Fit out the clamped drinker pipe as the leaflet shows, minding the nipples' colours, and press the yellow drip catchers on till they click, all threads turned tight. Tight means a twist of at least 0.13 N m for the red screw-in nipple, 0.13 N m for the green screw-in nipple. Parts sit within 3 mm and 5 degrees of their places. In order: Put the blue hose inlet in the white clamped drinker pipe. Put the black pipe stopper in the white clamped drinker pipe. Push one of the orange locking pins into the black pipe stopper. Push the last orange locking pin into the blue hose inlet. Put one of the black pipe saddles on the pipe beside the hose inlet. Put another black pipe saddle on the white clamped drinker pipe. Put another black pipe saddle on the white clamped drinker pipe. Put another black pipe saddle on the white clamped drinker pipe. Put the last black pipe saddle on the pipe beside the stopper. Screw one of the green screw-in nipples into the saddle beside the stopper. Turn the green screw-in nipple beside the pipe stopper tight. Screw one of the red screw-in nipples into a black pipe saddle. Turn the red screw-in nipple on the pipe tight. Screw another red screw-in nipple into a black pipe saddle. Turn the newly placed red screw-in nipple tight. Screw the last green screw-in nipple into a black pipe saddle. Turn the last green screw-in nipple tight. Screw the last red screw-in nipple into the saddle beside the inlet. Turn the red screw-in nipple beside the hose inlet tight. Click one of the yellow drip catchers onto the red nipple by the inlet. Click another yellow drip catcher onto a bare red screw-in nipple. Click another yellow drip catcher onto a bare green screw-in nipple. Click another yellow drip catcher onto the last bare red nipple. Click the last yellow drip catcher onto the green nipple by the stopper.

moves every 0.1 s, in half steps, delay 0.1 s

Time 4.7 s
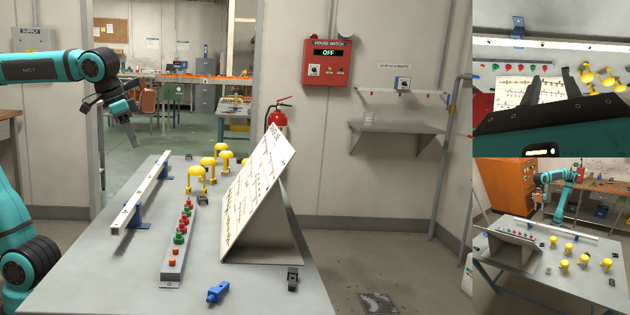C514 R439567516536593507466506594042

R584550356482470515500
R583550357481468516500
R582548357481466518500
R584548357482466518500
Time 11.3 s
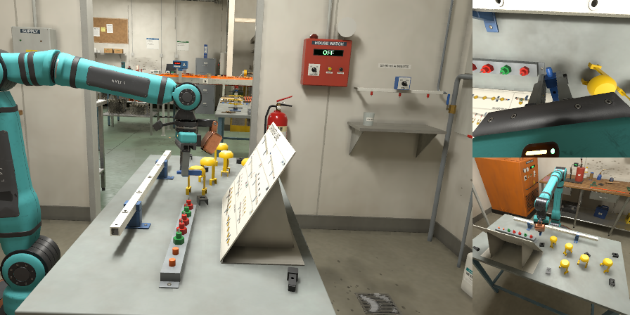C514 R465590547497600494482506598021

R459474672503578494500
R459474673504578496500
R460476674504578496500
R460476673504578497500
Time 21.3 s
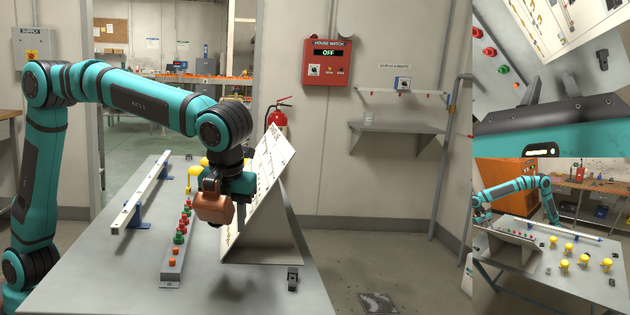C514 R508591442507597523595500470042

R637518456
R629536488
R606544510
R575542518
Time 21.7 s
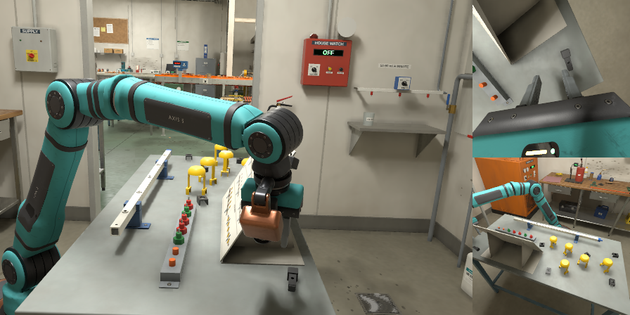C514 R530595435507597523595500470042

R545530515
hold
hold
hold
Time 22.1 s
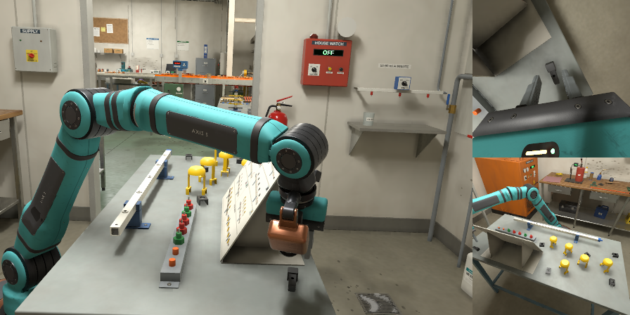C514 R538600437507597523595500470042

R499498503
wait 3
R499496504
hold
hold
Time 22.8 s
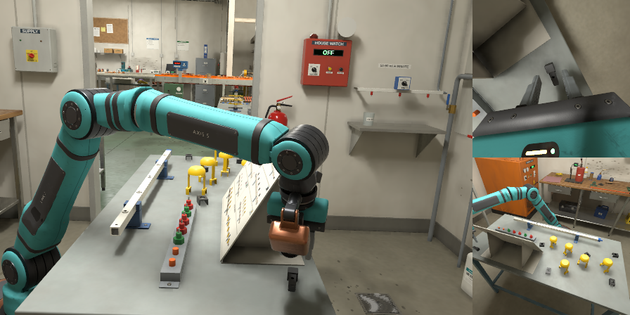C514 R538600437507597523595500470042

R497502505500494500500
R496510508500486500500
R497528511500478500500
R498544515500474500500
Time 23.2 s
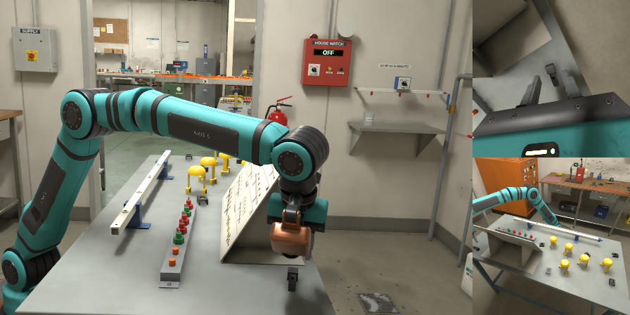C514 R538602438506597523597500475042

R499556519500480500500
R500558518
R499550516
R500536512
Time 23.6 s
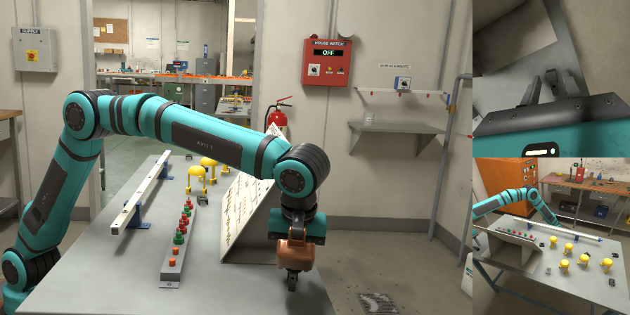C514 R538612440504597524599500484042

hold
R499506504500500500460
R498500502500500500460
R498498502500500500473
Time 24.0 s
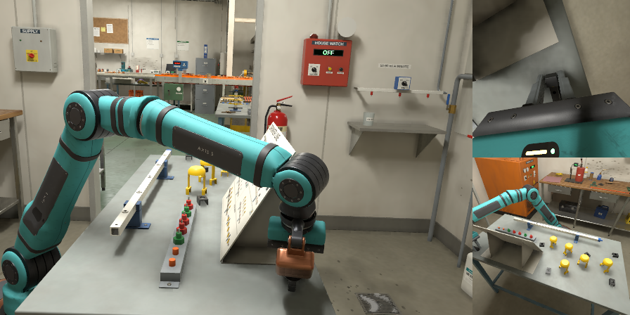C514 R538614441504597524599500484021

hold
R498496502
R498486502
R498474500
R490466487498490498500
R475464474495480495500
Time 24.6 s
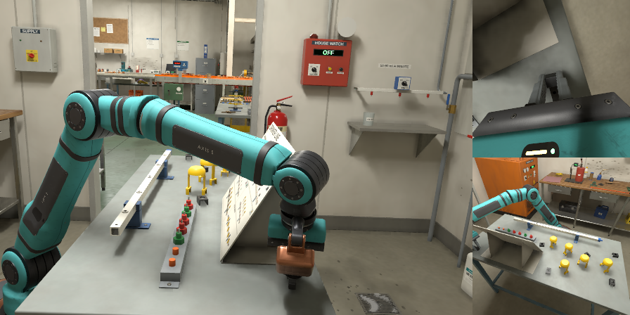C514 R537611440504597524599500486021

R452468453493460491500
R428470438490440487500
R401472434487416483500
R383474442484398482500
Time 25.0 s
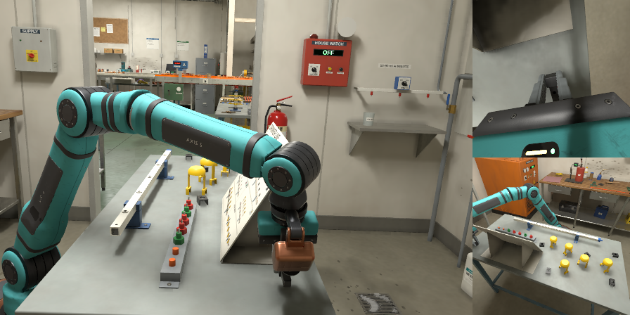C514 R528607432504598521599494514021

R372478460482384481500
R373480477480378482500
R377484493481376484500
R382486505481376489500
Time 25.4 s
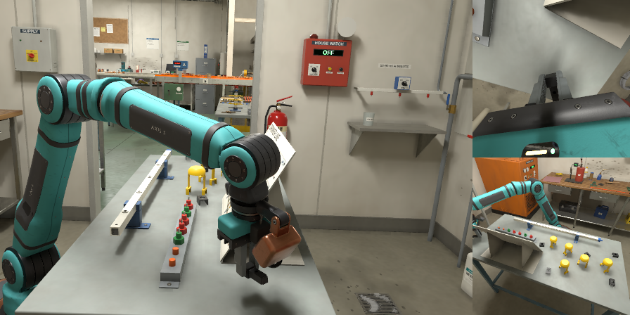C514 R508604426503599513568489572021

R385486515482376490500
R390488522481374493500
R390488528482374495500
R392490531483374498500
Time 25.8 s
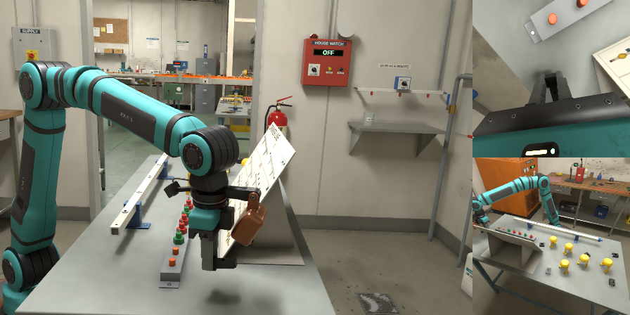C514 R490603429502600504505496600021

R390492534484374501500
R389492534483374504500
R384492537483374507500
R381494537485376508500
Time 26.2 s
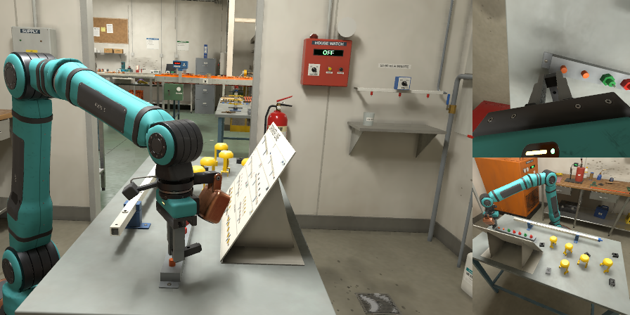C514 R472602434502600496439504579021

R373496536486378512500
R369498535487384512500
R373498528487400513500
R386498522489420511500
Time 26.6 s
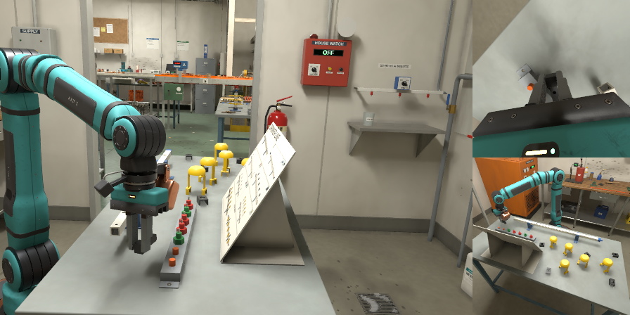C514 R452602439501599488403504525021

R410500513492446510500
R436500507497466507500
R462500502498482504500
hold
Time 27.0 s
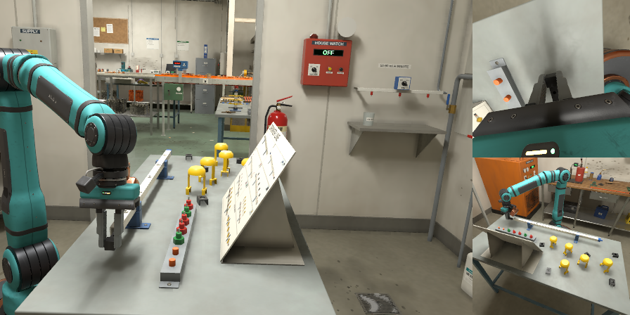C514 R440602441500599485400500500021

hold
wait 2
R500496508502502500500
R500496516
R500496520
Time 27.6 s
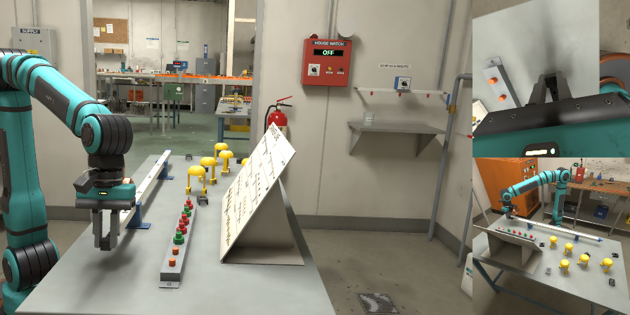C514 R439602442500599486400500499021

R498496522
R498496520502500498500
R498498520
R498498514
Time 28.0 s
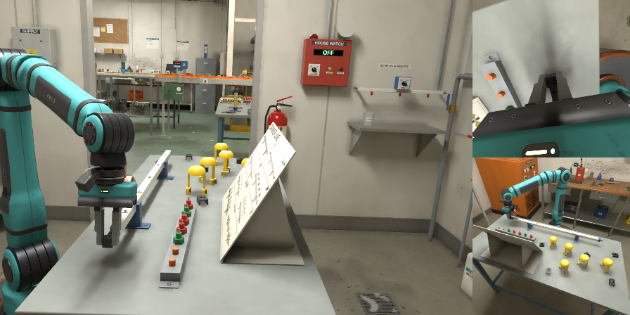C514 R439602444500599486400500499021

hold
hold
hold
R498498514
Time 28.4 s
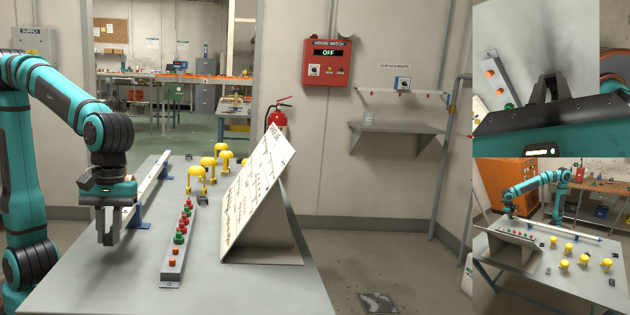C514 R439602446501599487400500499021

R498498526
R498498538
R498496540
R498496538
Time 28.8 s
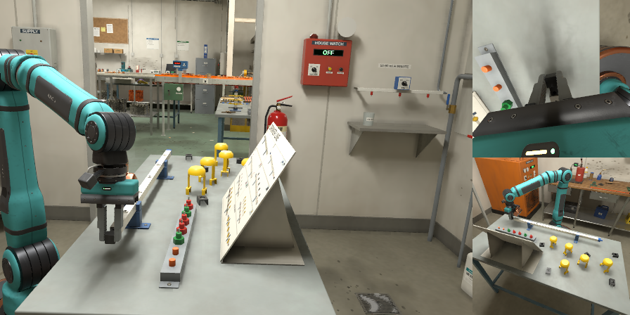C514 R439602450501599487400500499021

R498496530
R498498520
hold
hold
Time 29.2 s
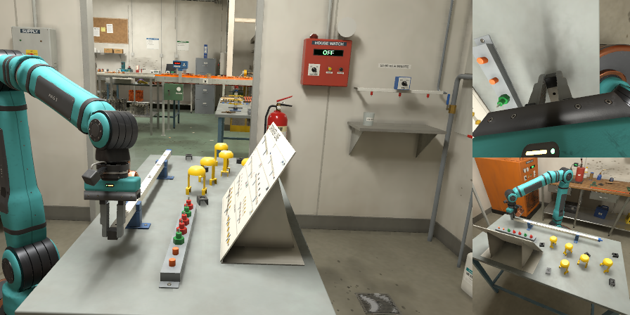C514 R439602453501599486400501499021

R498498506502500500521
hold
hold
hold
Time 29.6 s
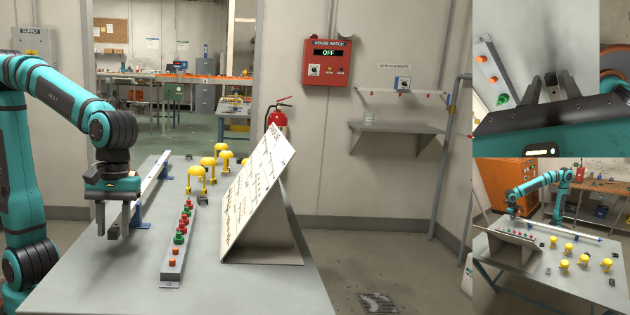C514 R439602454501599487400501499042

hold
hold
R498496502
R498482504
R500468506
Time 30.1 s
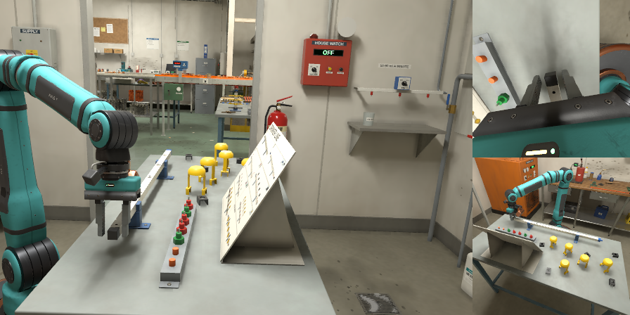C514 R439602454501599487400501499042

R506454504500504500500
R518448500502508500486
R548456484504518498500
R580472468508530498500
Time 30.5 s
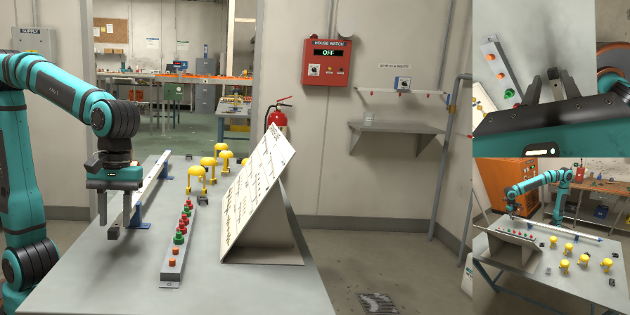C514 R441594454500599488400501503028

R615496449512548496500
R636514436516560495500
R636530434516562496500
R624540440514554497500
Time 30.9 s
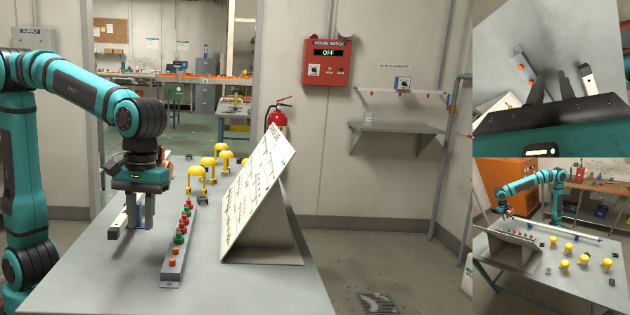C514 R461595445500600495405501532028

R589544458510540499500
R556540474506524498500
R526526489504512498500
hold
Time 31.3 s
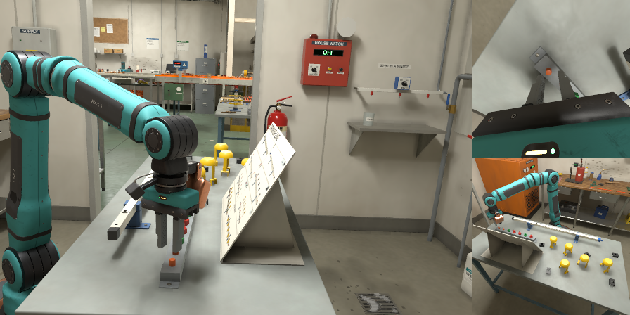C514 R474602439500600500412500548028

hold
hold
hold
R499512503497500499500
R499526503
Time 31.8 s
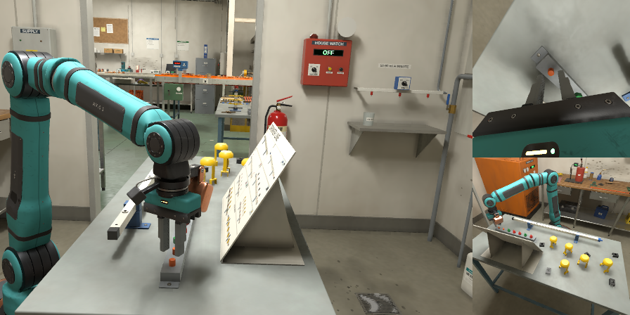C514 R474604439500600500413500549028

R499536503
R499536503
R498524501
R498512501500500500472
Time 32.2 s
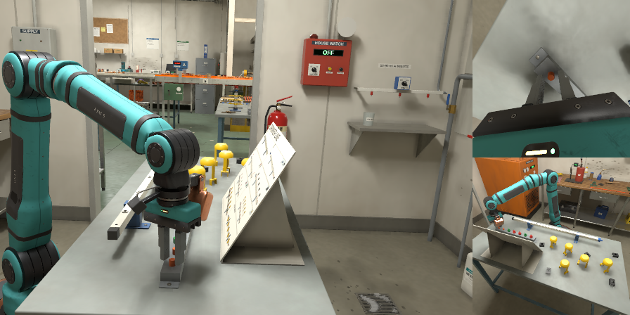C514 R474609439500600500413500549028

hold
hold
hold
R499494503
R499482503
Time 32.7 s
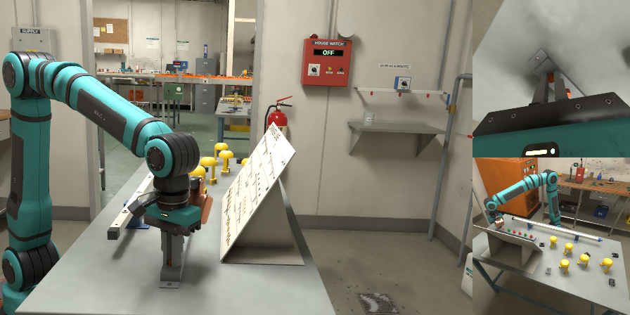C514 R474610439500600500413500549012

R497466504
R492446507
R480434513
R448426534
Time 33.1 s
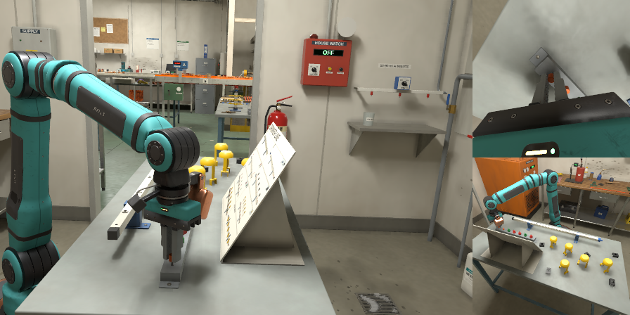C514 R474605439500600500413500549012

R413424553
R381430574
R364438585
R363458586
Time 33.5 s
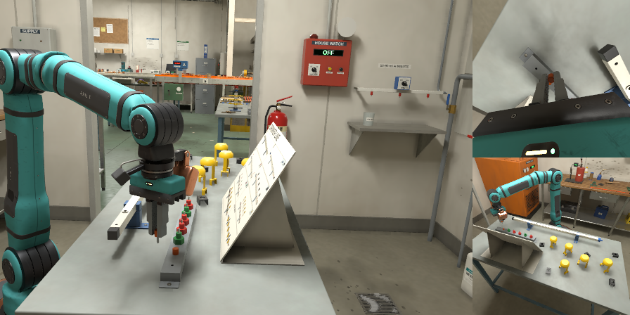C514 R460593447500600500413501549012

R375474579
R405496560
R439510539
R470514519
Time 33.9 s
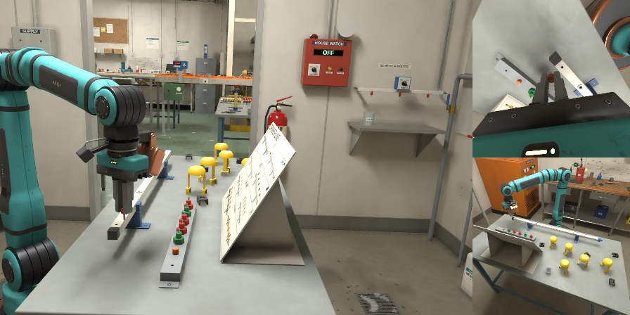C514 R441589459501600499413501549012

hold
hold
hold
hold
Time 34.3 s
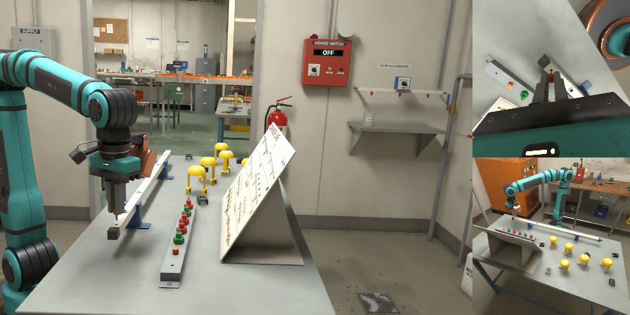C514 R439591461500600500413500549012

R498504501498500501500
R497508499494500501500
R497514499
R498516501
R498518501
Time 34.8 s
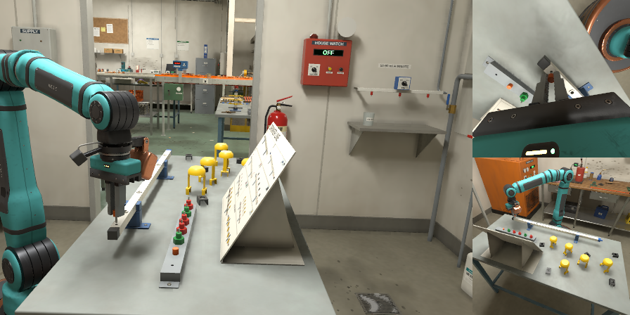C514 R439593460499600497413501549012

R498520501
R498522501
R497520502
R498514501
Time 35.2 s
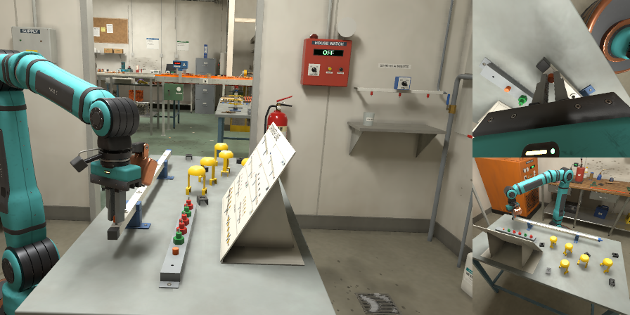C514 R439597460499600497413501549012

R498506501
hold
hold
R498500501500500500516
hold
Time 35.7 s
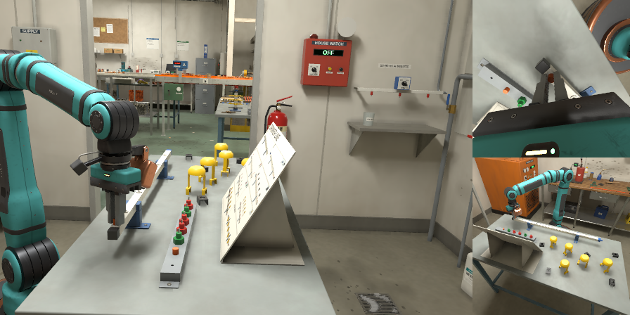C514 R439598460499600497413501549019

hold
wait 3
R498490501
R498478501
R504466500
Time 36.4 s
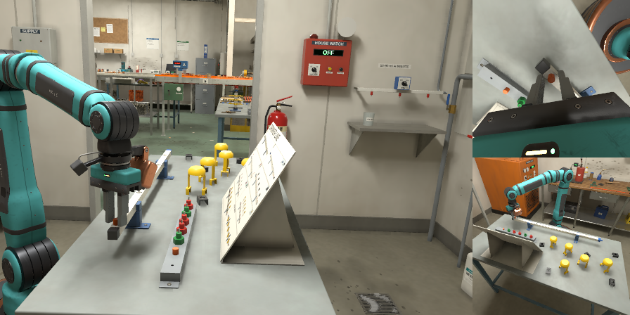C514 R439597460499600497413501549028

R513458499
R537462493
R569476484503500501500
R604496474
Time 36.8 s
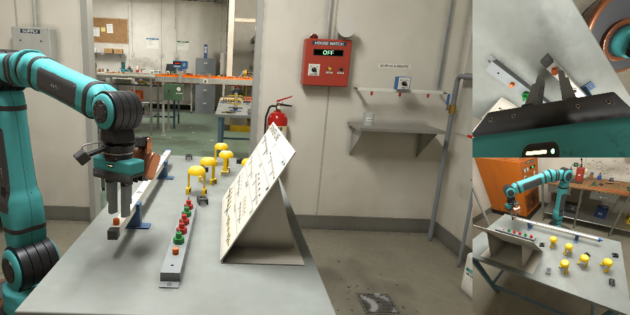C514 R443591459499600497413501549028

R630520466504500500500
R636538465503500498500
R627550465
R603552475
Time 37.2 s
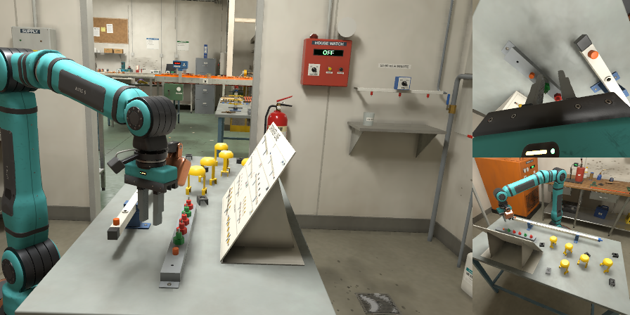C514 R465596454499600500413499549028

R568546482501500497500
R535534492
hold
R503506501
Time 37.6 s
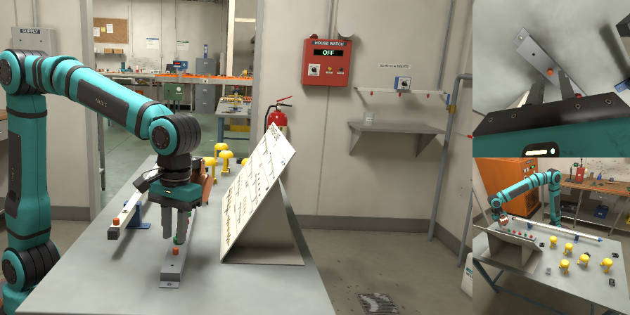C514 R473603451500600500413500549028

R501500502
hold
hold
R499512503
R499526503
